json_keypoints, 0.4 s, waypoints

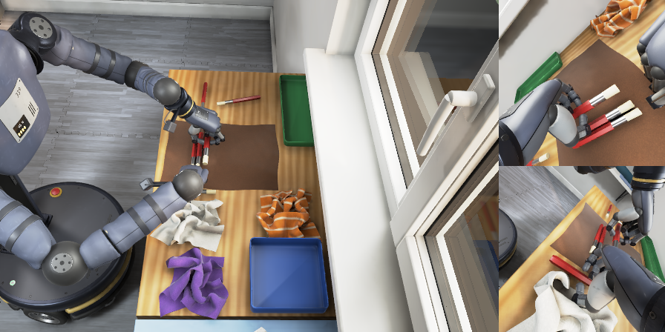R 544 -25 764, 0 0 -100, -16 99 0, 13, tips 17 27 106, 17 67 108, 6 43 74, -10 40 66, -21 39 59. L 567 137 791, 0 0 -100, -99 -11 0, 5, tips 18 -32 107, 18 -60 108, 6 -45 64, -10 -42 57, -22 -42 52. Base. Camera 755 -698 1846, -4 59 -80, 99 14 5
{"right": {"points": [544.0, -25.5, 883.9, 546.9, -41.9, 763.9, 541.5, -9.0, 763.9], "thumb": [17.0, 27.0, 106.0], "index": [17.2, 67.2, 107.6], "middle": [6.3, 43.4, 74.3], "ring": [-9.9, 39.9, 66.0], "little": [-20.9, 38.6, 59.1]}, "left": {"points": [566.5, 136.5, 910.7, 554.3, 135.5, 790.6, 579.3, 138.3, 790.7], "thumb": [17.8, -32.0, 106.8], "index": [18.1, -59.8, 107.7], "middle": [6.4, -44.7, 64.2], "ring": [-9.8, -42.0, 57.2], "little": [-21.9, -41.5, 52.0]}, "base": [0.0, 0.0, 0.000]}

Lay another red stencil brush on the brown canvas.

{"right": {"points": [544.0, -25.5, 884.1, 546.8, -41.9, 764.1, 541.5, -8.9, 764.1], "thumb": [16.9, 27.2, 106.0], "index": [17.7, 67.7, 107.5], "middle": [6.3, 43.6, 73.7], "ring": [-10.0, 40.0, 66.2], "little": [-21.1, 38.8, 59.0]}, "left": {"points": [566.1, 132.6, 898.6, 556.5, 131.9, 778.6, 576.3, 134.4, 778.6], "thumb": [18.0, -35.7, 105.1], "index": [18.5, -56.0, 106.2], "middle": [6.4, -44.8, 64.3], "ring": [-9.9, -41.4, 57.8], "little": [-21.4, -40.7, 52.6]}}
